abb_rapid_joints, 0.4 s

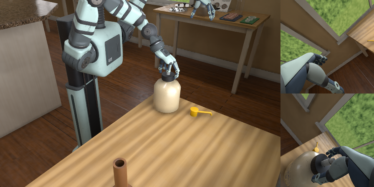R joints 158 5 51 120 52 -13 27, 449 -60 181, 1 0 -100, 98 -21 1, 70, tips 16 -1 105, 20 82 105, 5 80 105, -8 35 50. L joints 164 30 45 85 68 -33 -41, 506 247 366, 0 0 -100, -100 0 0, 81, tips 13 10 103, 18 -89 104, 3 -89 105, -11 -90 102. Torso joints 681. Base. Camera 717 -918 641, -36 76 -54, 90 43 0
T_ROB_R: MoveAbsJ [157.7,5.1,51.1,120.1,52.3,-12.9,26.6], vmax, fine, tool0;
T_ROB_R: g_MoveTo 69.8;
T_ROB_R: Set_thumb [16.2,-1.2,104.6];
T_ROB_R: Set_index [19.7,81.9,105.1];
T_ROB_R: Set_middle [5.0,80.4,105.0];
T_ROB_R: Set_ring [-8.2,35.4,49.6];
T_ROB_L: MoveAbsJ [163.9,29.6,44.7,84.9,68.0,-33.5,-40.9], vmax, fine, tool0;
T_ROB_L: g_MoveTo 80.6;
T_ROB_L: Set_thumb [12.6,10.3,103.3];
T_ROB_L: Set_index [17.7,-89.0,104.3];
T_ROB_L: Set_middle [3.3,-89.5,105.3];
T_ROB_L: Set_ring [-10.6,-90.1,102.1];
Set_torso [680.7];
Set_base [0.0,0.0,0.0];

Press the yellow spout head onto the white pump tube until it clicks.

T_ROB_R: MoveAbsJ [156.3,23.0,54.1,117.2,51.1,-14.1,-7.7], vmax, fine, tool0;
T_ROB_R: g_MoveTo 74.6;
T_ROB_R: Set_thumb [13.3,-4.9,104.5];
T_ROB_R: Set_index [19.7,82.6,105.1];
T_ROB_R: Set_middle [5.6,83.8,104.8];
T_ROB_R: Set_ring [-8.2,34.0,55.2];
T_ROB_L: MoveAbsJ [163.7,29.4,44.7,84.6,67.9,-33.6,-41.0], vmax, fine, tool0;
